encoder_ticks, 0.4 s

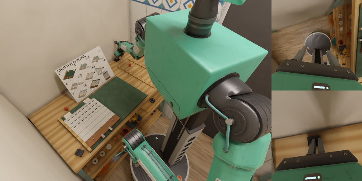R joints -13 38 81 33 34 -47 148, 39 -935 28, 18 -39 -90, -91 -42 0, 9. L joints 18 29 -67 123 28 -102 73, 303 80 167, 0 0 -100, 0 -100 0, 74. Torso joints 945. Base. Camera 400 317 980, -27 -60 -75, -91 41 0
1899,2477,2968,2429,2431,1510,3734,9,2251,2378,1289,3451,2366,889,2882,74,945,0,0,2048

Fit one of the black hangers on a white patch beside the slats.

1893,2466,2969,2461,2426,1492,3749,0,2250,2378,1289,3451,2366,889,2882,74,945,0,0,2048
